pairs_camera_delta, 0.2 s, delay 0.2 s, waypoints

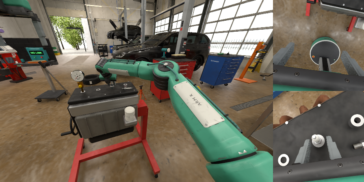R -198 -56 730, 0 46 89, 100 0 0, 37. L -400 -172 320, 0 88 47, 95 -15 28, 110. Camera 336, 0 -88 -47

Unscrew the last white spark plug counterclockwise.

R: position x=-4 y=+3 z=+7 rotation rx=-0.2 ry=+22.8 rz=+12.0 grip=-37 | L: position x=+0 y=+0 z=+1 rotation rx=+0.1 ry=+0.0 rz=+0.0
